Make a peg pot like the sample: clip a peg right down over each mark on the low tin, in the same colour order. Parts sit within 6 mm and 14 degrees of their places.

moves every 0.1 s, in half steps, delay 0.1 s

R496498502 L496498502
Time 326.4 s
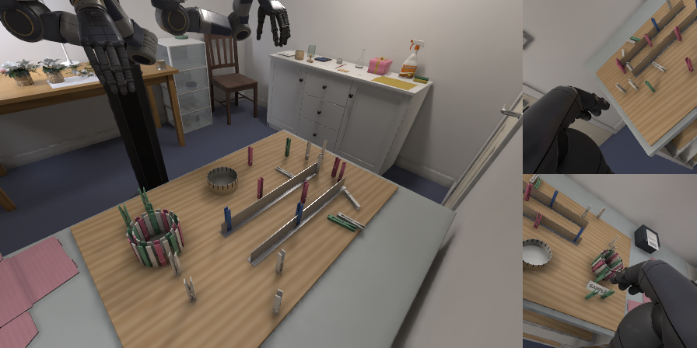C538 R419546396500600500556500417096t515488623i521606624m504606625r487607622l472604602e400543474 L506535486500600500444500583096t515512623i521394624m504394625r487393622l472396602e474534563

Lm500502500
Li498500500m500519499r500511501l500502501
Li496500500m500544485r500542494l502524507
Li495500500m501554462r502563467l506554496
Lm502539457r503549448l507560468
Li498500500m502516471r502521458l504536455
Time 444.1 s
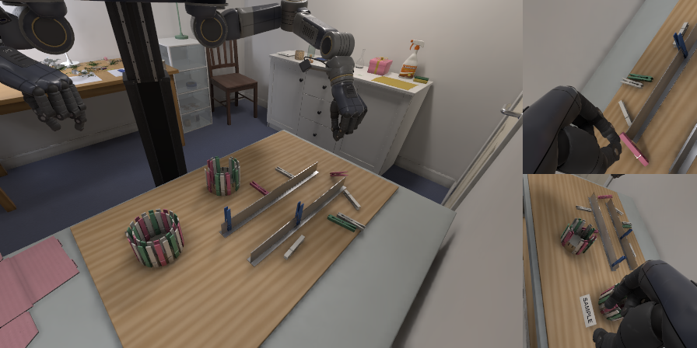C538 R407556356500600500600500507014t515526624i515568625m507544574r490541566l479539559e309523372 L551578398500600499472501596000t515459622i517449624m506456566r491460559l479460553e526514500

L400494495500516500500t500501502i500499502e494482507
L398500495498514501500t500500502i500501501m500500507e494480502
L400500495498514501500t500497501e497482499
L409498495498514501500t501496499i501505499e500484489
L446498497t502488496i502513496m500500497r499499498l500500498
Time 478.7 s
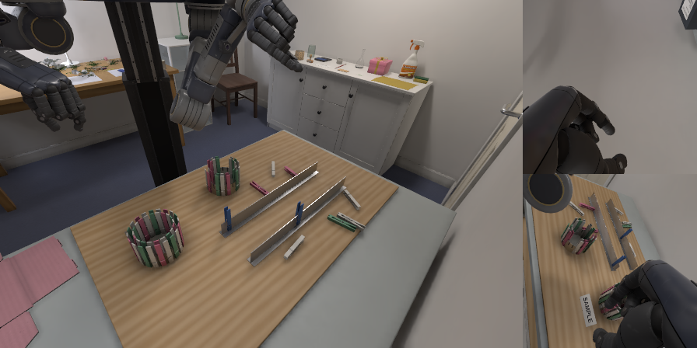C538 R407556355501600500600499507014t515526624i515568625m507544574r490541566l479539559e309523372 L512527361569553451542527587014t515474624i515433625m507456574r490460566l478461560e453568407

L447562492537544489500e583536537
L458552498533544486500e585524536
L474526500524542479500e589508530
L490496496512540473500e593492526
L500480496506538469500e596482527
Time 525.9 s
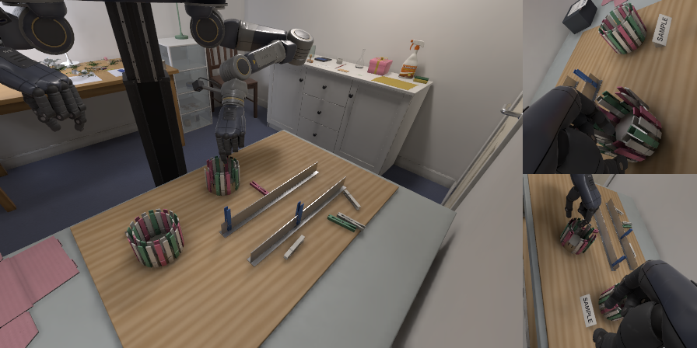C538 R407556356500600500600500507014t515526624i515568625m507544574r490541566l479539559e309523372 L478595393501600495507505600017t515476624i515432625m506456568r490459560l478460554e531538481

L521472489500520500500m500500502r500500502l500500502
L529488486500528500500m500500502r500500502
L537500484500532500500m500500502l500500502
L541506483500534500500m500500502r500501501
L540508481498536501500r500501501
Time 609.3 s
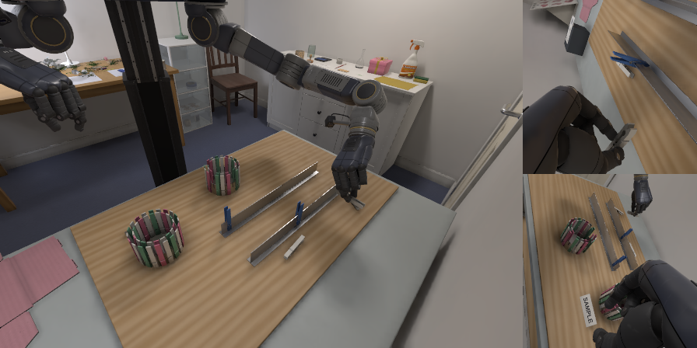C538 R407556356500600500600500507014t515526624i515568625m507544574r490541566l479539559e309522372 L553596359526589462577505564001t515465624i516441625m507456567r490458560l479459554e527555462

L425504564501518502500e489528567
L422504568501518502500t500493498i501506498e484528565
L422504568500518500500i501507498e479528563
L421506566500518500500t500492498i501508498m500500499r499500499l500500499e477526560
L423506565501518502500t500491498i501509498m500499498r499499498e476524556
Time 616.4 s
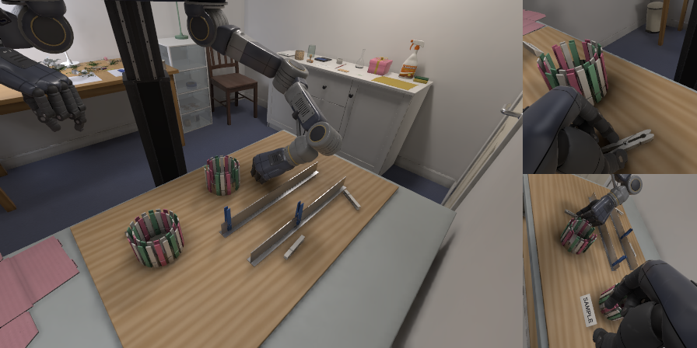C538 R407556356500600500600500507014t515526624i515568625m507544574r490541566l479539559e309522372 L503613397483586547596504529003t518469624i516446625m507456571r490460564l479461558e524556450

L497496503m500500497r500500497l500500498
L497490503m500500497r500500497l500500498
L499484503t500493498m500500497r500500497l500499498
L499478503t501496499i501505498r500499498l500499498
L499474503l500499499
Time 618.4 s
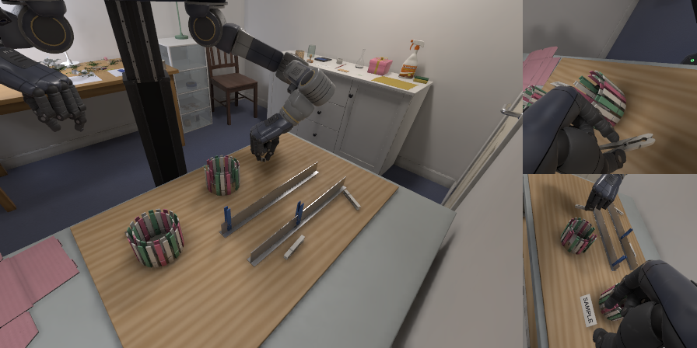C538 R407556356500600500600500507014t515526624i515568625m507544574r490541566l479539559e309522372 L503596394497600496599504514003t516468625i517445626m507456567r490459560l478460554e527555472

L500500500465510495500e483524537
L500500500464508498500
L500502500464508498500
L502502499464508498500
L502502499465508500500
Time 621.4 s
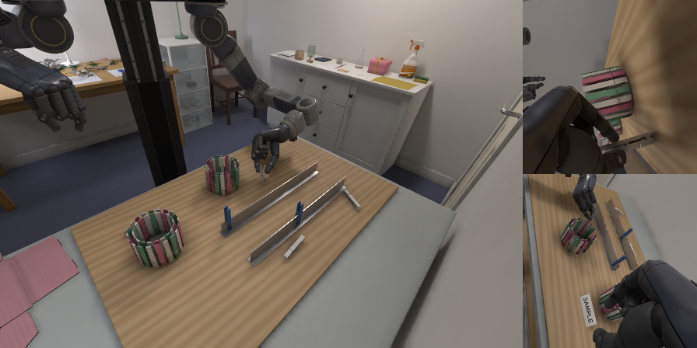C538 R407556356500600500600500507014t515526624i515568625m507544574r490541566l479539559e309522372 L504603389487551415599506489005t516470625i516444626m507456567r490459560l478460554e499584491

Lt500504500i500496500
Lt500508500i499488500m500500502r500500502l500500502
Lt500504500i499489499r500502503l500501504
Lt499501500i499493499m500500502r500502503
Lm500500502r500501503l501501503
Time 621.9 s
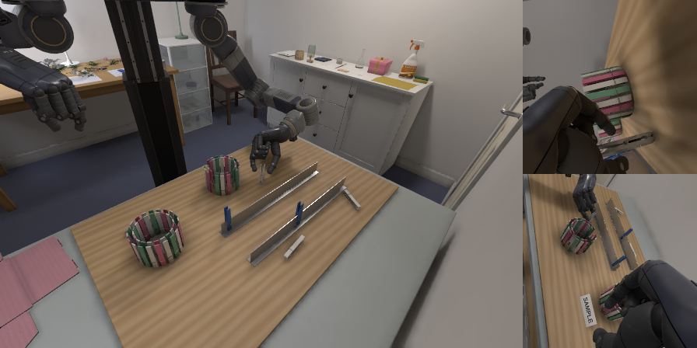C538 R407556356500600500600500507014t515526624i515568625m507544574r490541566l479539559e309522372 L504603389487551415599506489017t516476625i516432626m507456569r490460562l478460557e499584491

L499496503
L500486504m499500502
L499472509m499500502r500499501
L501456513m500500502e513486510
L502446514m500500502r500499501e517482510
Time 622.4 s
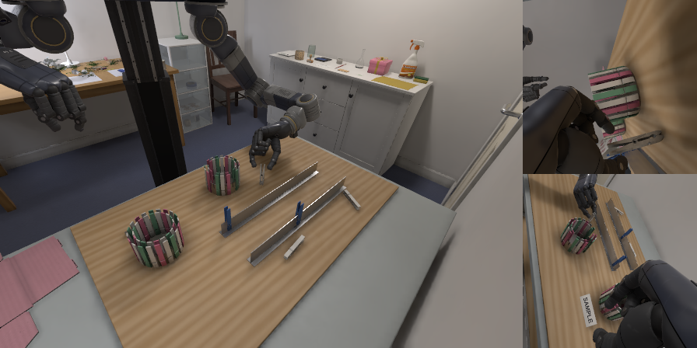C538 R407556356500600500600500507014t515526624i515568625m507544574r490541566l479539559e309522372 L504598390487551415599506489017t515475625i515431625m506457571r491460565l479461559e499584492

L499448509m500500502e518484506
L498456501t500498500m500500502
L499464498506500499500t500494499i500504499m500500501r499500499
L498470496513500499500t500499500i500502500r499500500
L498482494520500496500t500496499i500503500
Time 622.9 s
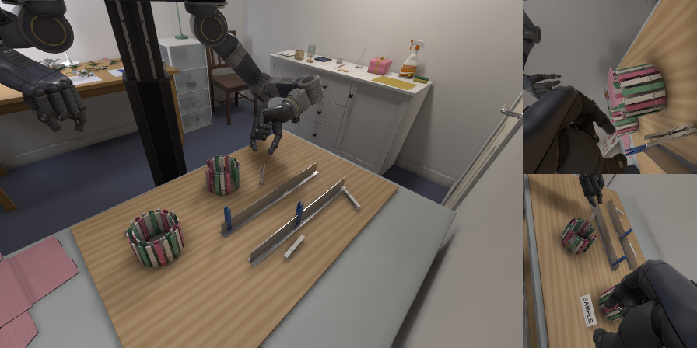C538 R407556356500600500600500507014t515526624i515568625m507544574r490541566l479539559e309522372 L504586391487554417599506489012t515472624i515433625m506457574r490460565l479461559e505579493

L499492494526500495500t500502500i500500501r500500501
L499496494531500496500
L499498494534500494500e551448472
L499498494536500493500
L498498494534500494500
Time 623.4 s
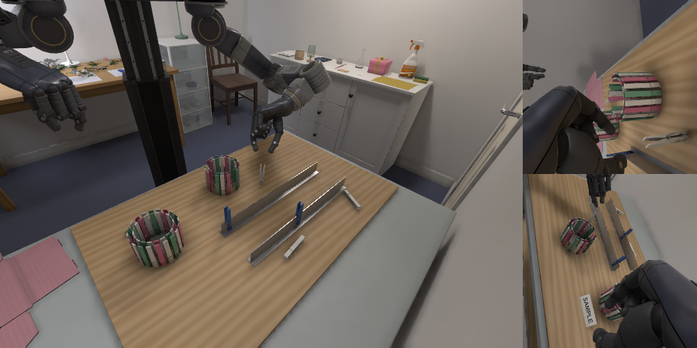C538 R407556356500600500600500507014t515526624i515568625m507544574r490541566l479539559e309522372 L504586389490576436599504490014t515474624i515433626m506457574r490460566l479461559e517568488

L497498493535500496500
L499498492535500496500
L499498492534502494500e531448445
L497498493534502494500
L497498493536500493500
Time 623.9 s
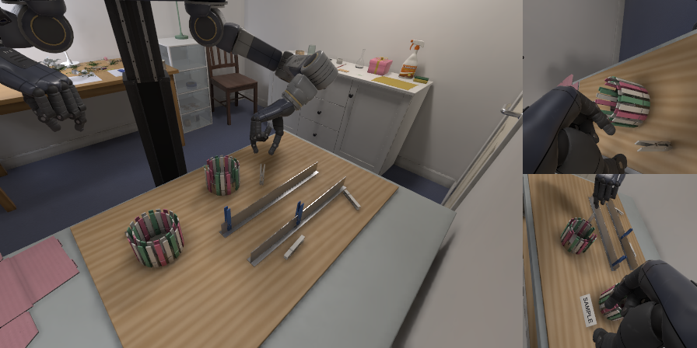C538 R407556356500600500600500507014t515526624i515568625m507544574r490541566l479539559e309522372 L504586388494593465599502490014t515474624i515433626m506457574r490460566l479461559e527555475

L498498490534500494500
L499498492533500495500
L499500494530500494500
L498500494522500495500
L498498496514500498500
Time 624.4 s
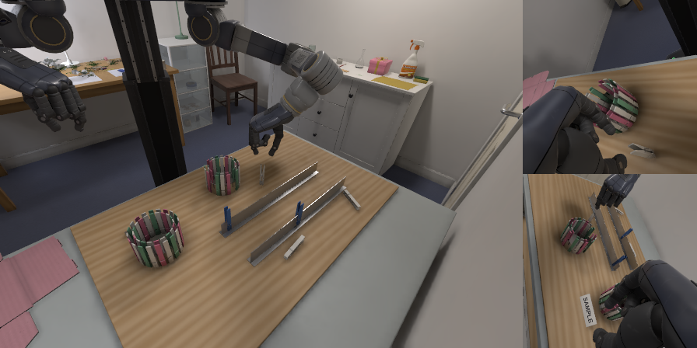C538 R407556356500600500600500507014t515526624i515568625m507544574r490541566l479539559e309522372 L504586386500600497600500491014t515474624i515433626m506457574r490460566l479461559e530544457

L498498501508500499500
hold
hold
L500520504498506501500e499502498
L500540504498512501500
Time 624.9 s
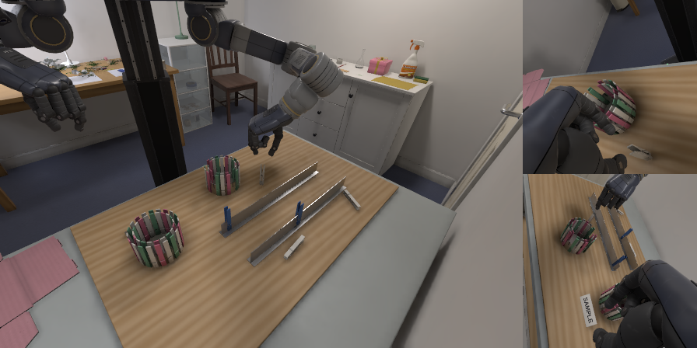C538 R407556356500600500600500507014t515526624i515568625m507544574r490541566l479539559e309522372 L504587386500600500599500490014t515474624i515433626m506457574r490460566l479461559e529543455

L499546503
L496542502t500496500i500506499
L499532503t500495500
L499520503i500506500
L499510503t500496500i500504500
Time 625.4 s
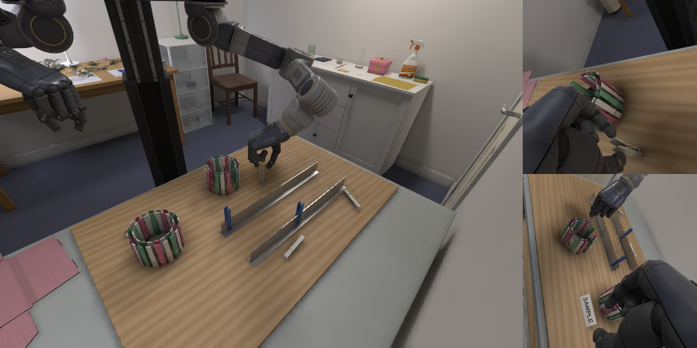C538 R407556356500600500600500507014t515526624i515568625m507544574r490541566l479539559e309522372 L504598387500600500599500485008t515470624i515438625m506457574r490460566l479461559e528548454

Lt500496500i500504500
Lt500496500i501505500
Lt500496500i501505500
Lt500497499i500504499
L501496502t501490497i501510496m500500498r500500498l500500498
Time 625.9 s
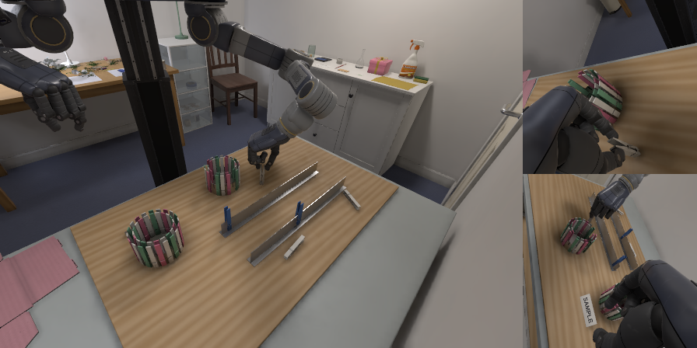C538 R407556356500600500600500507014t515526624i515568625m507544574r490541566l479539559e309522372 L504598387500600500599500485002t515466625i516442626m506457574r490460566l479461559e528549455

L501486502t502483494i503516493m500500497r500500497
L498470501t502482493i503516493m500500497r500500497l501500497
L498450501t502481493i503516493m500500497r500500497e507474497
L496436502t502483494m500500497r500500497l501499497e509466496
L481432502501498502500t502485495m500500497r500500497e507470495
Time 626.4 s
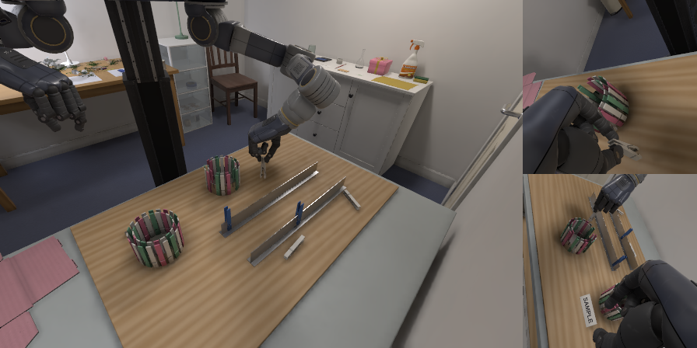C538 R407556356500600500600500507014t515526624i515568625m507544574r490541566l479539559e309522372 L504590387500600500599500485000t515462623i517445625m506457570r490460562l479461556e529545454

L461436501500496504500m500500497r500500497l500500498e504478494
L437448501500496504500m500500497r500499497l500500498
L419464498501496502500
L412482496501496502500m500500497r500499498l500499498e494506481
L412496498500496504500e493506479
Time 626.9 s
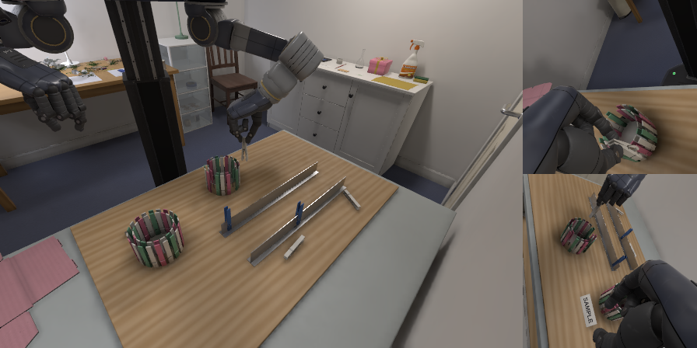C538 R407556356500600500600500507014t515526624i515568625m507544574r490541566l479539559e309522372 L489577386498600500599502489000t515462623i517445625m506456566r490459558l479460553e530541453

L412500498500496504500e492506477
L417500498500496504500m500499499r499499499l500499499
L433500500
L452498501499498503500
L474498500r500498499
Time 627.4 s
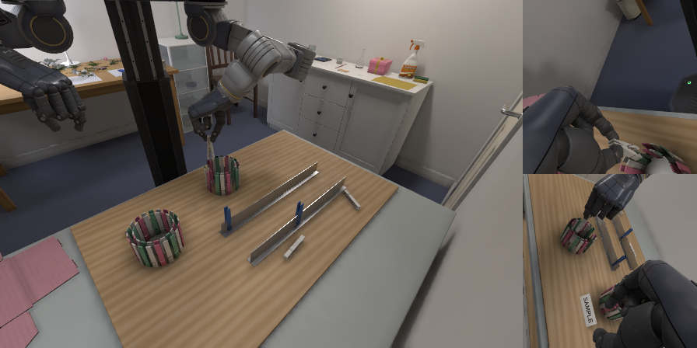C538 R407556356500600500600500507014t515526624i515568625m507544574r490541566l479539559e309522372 L467577385495600500600505492000t515462623i517445625m507455563r490458556l478459551e528543447

hold
hold
hold
hold
L500500504498494501500
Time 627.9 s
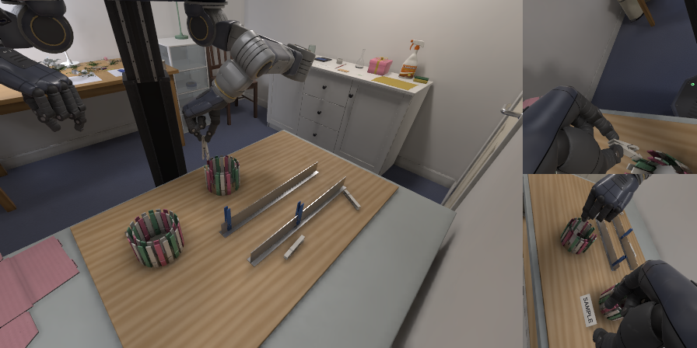C538 R407556356500600500600500507014t515526624i515568625m507544574r490541566l479539559e309522372 L465577385495600500600505492000t515462623i517445625m507455563r490457556l478458551e527544446

L498504505498490501500
L498518505
L499534503e499512507
L503540501
L505542502
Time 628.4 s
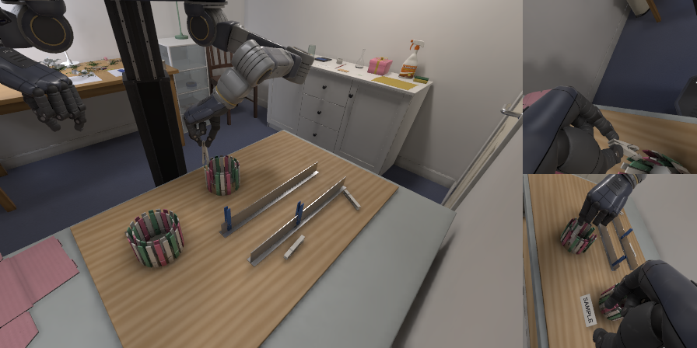C538 R407556356500600500600500507014t515526624i515568625m507544574r490541566l479539559e309522372 L465582385494600499600506496000t515462623i517445625m507455563r490457556l478458551e527546448

L503544503
L503546501
L501544502
L499540503e495514504
L499530503
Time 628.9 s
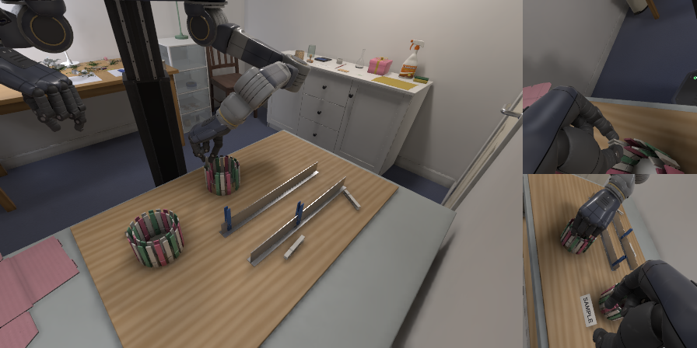C538 R407556356500600500600500507014t515526624i515568625m507544574r490541566l479539559e309522372 L466594385494600499600506496000t515462623i517445625m507455563r490457556l478458551e525553450

L499520503t502489496i501511496
L501510502t501496499i501504499
L501504502t500501500i500499500
Lt500501500i500499500
Lt500502499i500499499
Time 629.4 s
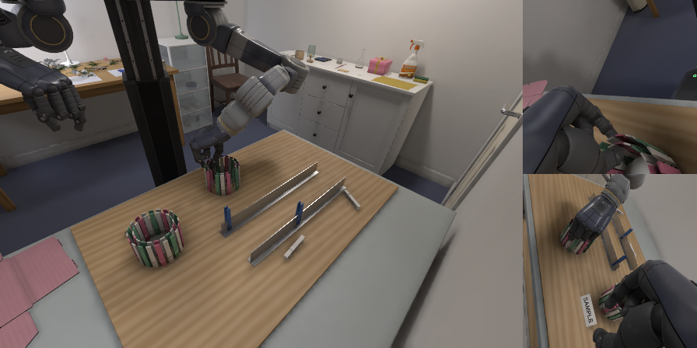C538 R407556356500600500600500507014t515526624i515568625m507544574r490541566l479539559e309522372 L466598385494600499600506496002t515465624i516441625m507455563r490457556l478458551e525554451

Lt500503499i500498499
L499498503t500508500i499492500m500500502r500502504l500501504
L499482503t500507501i499491500m500501507r500501503l500501503
L500466500500498500500i499494500m500501505r500502506l501502506
L503458497500494500500r500501504l500500503
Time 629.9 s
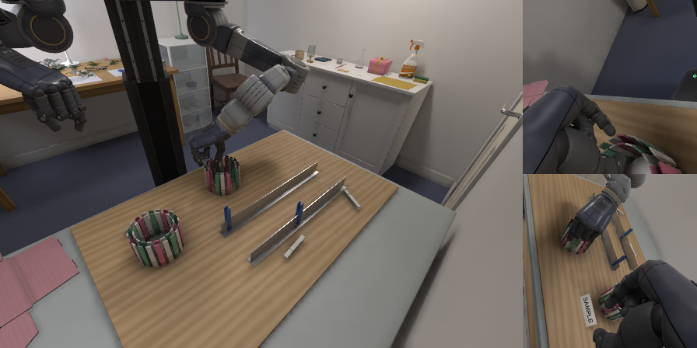C538 R407556356500600500600500507014t515526624i515568625m507544574r490541566l479539559e309522372 L466596385494600499600506497013t515472624i515433625m507456568r490458559l478460554e525554451

L510458493500488500500m500501504r500500504l500500503
L518470486500478500500r500500502e510482509
L522486480500472500500r500500502l501500502
L526496478500468500500m500500502r500500502
L528502475500464500500m500499502r500500502
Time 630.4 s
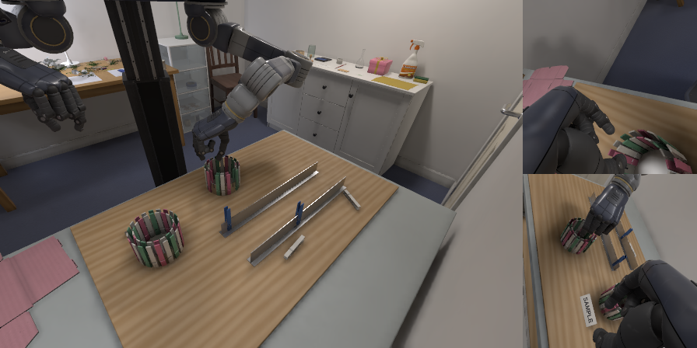C538 R407556356500600500600500507014t515526624i515568625m507544574r490541566l479539559e309522372 L470589381495600498599506515014t515474624i515432625m507458572r490459564l478460558e527550452

L530504472500462500500r500501501l500501501
L530504474499462498500r500501501e504496514
L528504475499464498500e504496516
L528504475498464501500e501502513
L528504473498462501500e502500510
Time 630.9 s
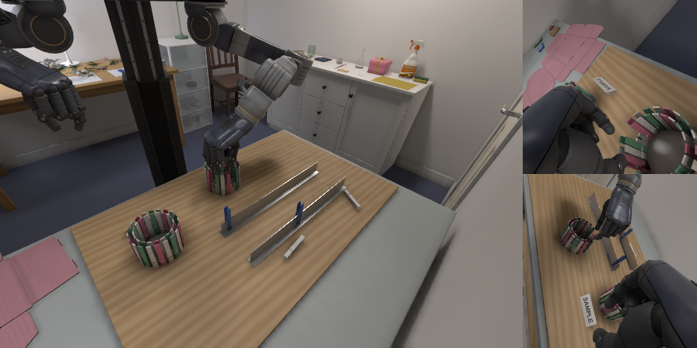C538 R407556356500600500600500507014t515526624i515568625m507544574r490541566l479539559e309522372 L478590373496600497587505548014t515474624i515432625m507457574r490460566l478461560e528550457

L528504473500462500500
L528504475500464500500
L528504475499464498500
L528504475499464498500
L528504473500464500500e503488497
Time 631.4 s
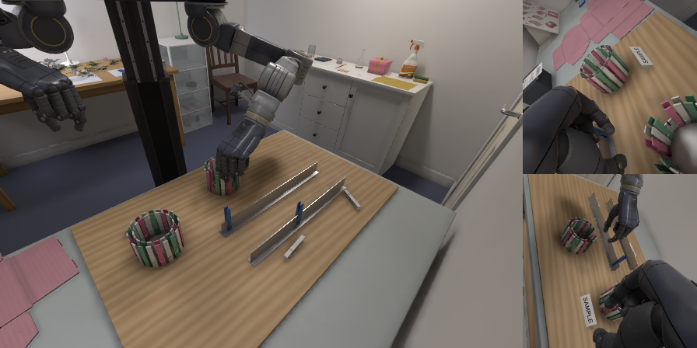C538 R407556356500600500600500507014t515526624i515568625m507544574r490541566l479539559e309522372 L486591365497600496565505576014t515474624i515432625m507457574r490460566l478461560e528550459

L528504473500462500500
L528504473499462498500
L527504476499464498500
L528504475500464500500
L528504473498464501500
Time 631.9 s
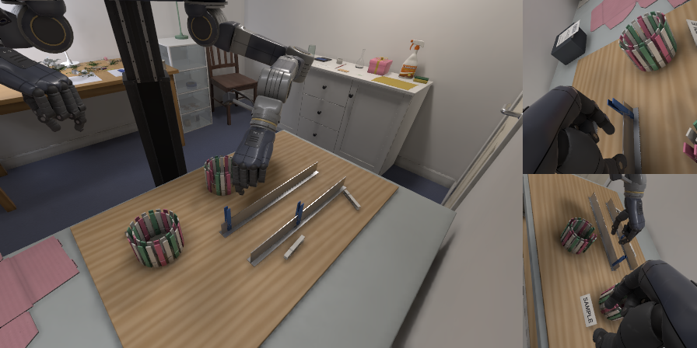C538 R407556356500600500600500507014t515526624i515568625m507544574r490541566l479539559e309522372 L495593357499600495531505595014t515474624i515432625m507457574r490460566l478461560e529547457

L528504473500462500500
L528502473500462500500e498494481
L528502473499464498500e498494479
L528504473499464498500e495496474
L528504475500462500500
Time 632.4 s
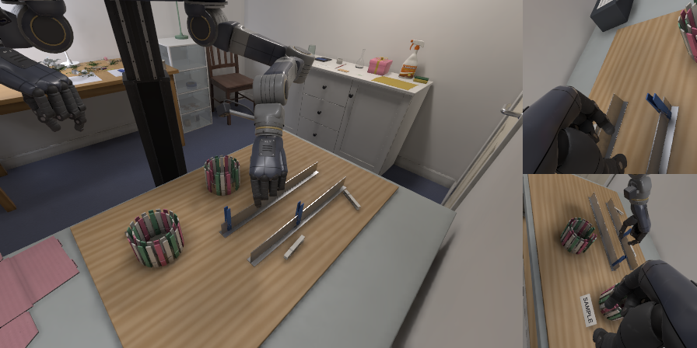C538 R407556356500600500600500507014t515526624i515568625m507544574r490541566l479539559e309522372 L503594348501600495496505600014t515474624i515432625m507457574r490460566l478461560e528546452

L527504476500462500500
L528504473500462500500
L528504473498464501500
L528504473498464501500
L528504475500462500500e485494461
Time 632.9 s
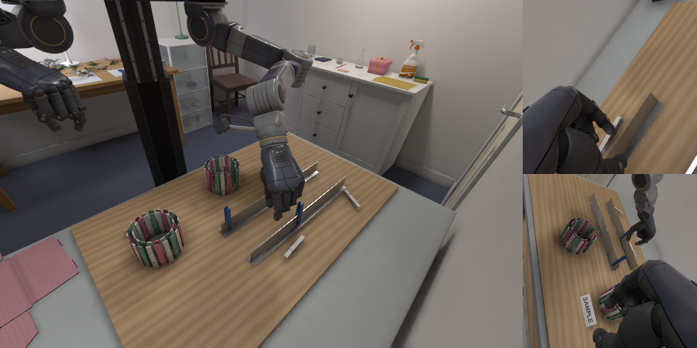C538 R407556356500600500600500507014t515526624i515568625m507544574r490541566l479539559e309522372 L510596341502600495465505594014t515474624i515432625m507457574r490460566l478461560e526547445

L528504475499462498500
L528502473499464498500
L526504474500464500500
L527502476500466500500
L524502479500470500500
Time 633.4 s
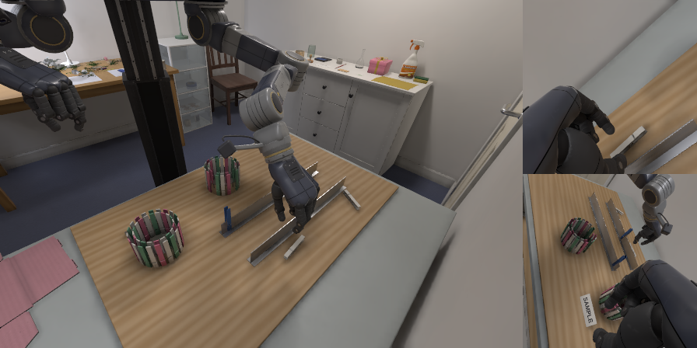C538 R407556356500600500600500507014t515526624i515568625m507544574r490541566l479539559e309522372 L518597334503600497435505575014t515474624i515432625m507457574r490460566l478461560e521547434

L517502484499476498500
L511502491499484498500
L507500497500492500500
hold
hold
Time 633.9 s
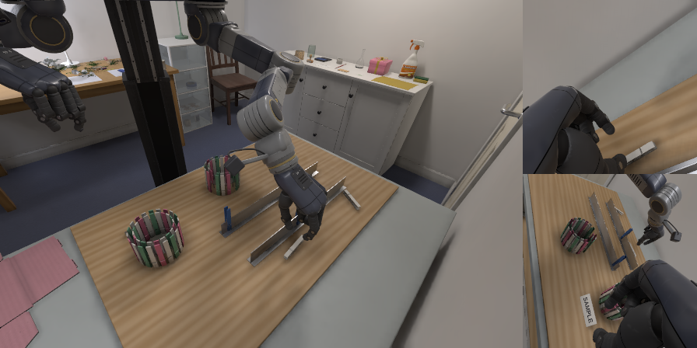C538 R407556356500600500600500507014t515526624i515568625m507544574r490541566l479539559e309522372 L522598330504600497423505564014t515474624i515432625m507457574r490460566l478461560e516546427

L499498503
L499500503t500496500i500502500
L501508502501500502500
L501518502502498504500t500496500i500503500e495502493
L500530500505498507500e491502489
L500536500506498508500i500503500
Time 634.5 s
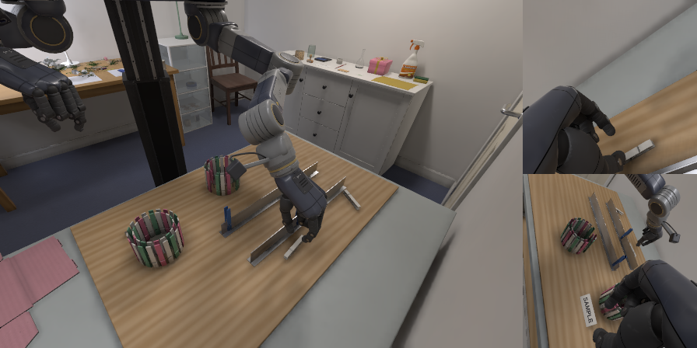C538 R407556356500600500600500507014t515526624i515568625m507544574r490541566l479539559e309522372 L522602330501600499422501563009t515469624i515435625m507457574r490460566l478461560e515546425

L500532500506498508500t500499500
L501526502504500505500i500503500
L501526502t500496499r500500499
L501530502500500500500t500499500r499500500
L499524503t500498500i500501500r500500499
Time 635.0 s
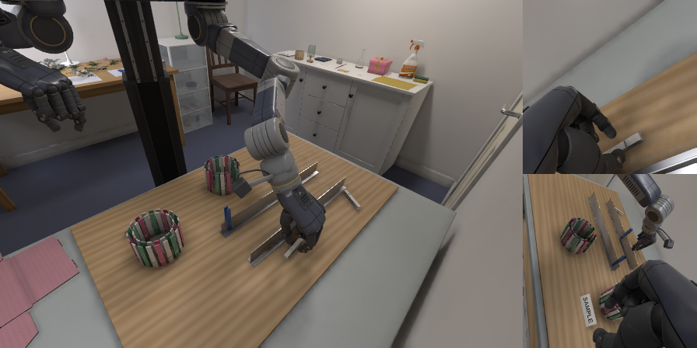C538 R407556356500600500600500507014t515526624i515568625m507544574r490541566l479539559e309522372 L522610330497600503422496563005t515467624i515438625m507457574r490460566l478461560e513549424

L499514503t501494499i501505499m500500498r500500498l501500498
Lt500499500i500501500m499500500r501500500l501500500
L500502504t500503501i500499501r500500501
Lt500499501i500501501
Lt500497501i500503501m500500501
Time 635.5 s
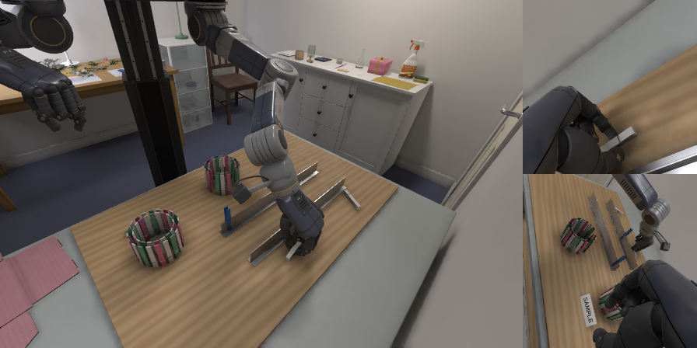C538 R407556356500600500600500507014t515526624i515568625m507544574r490541566l479539559e309522372 L522612330497600502422496563003t515466625i516440625m506457574r490460566l479461559e512551424

Lt500495500i500504500
Lt500494500i501506500
Lt500496499i501504499
Lt500492497i501508497m500500498r500500498l500500499
L499504503501500502500t501488495i502511495m500500497r500500497l500500497
